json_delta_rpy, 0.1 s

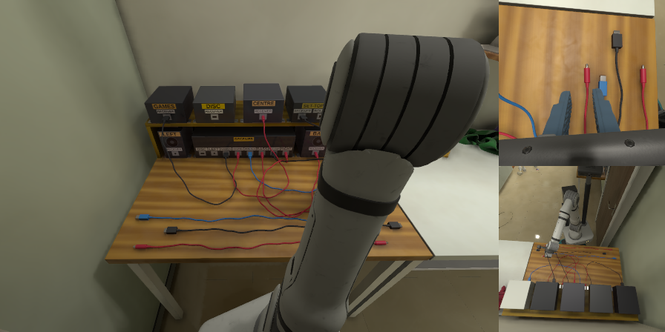R 310 -355 907, -25 -40 -88, -95 26 16, 25. Base. Head -21 41. Camera 4 120 1359, 70 -27 -66, -36 -93 0

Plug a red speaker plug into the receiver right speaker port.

{"arm": {"position": {"x": 0.9, "y": 0.7, "z": -0.9}}}
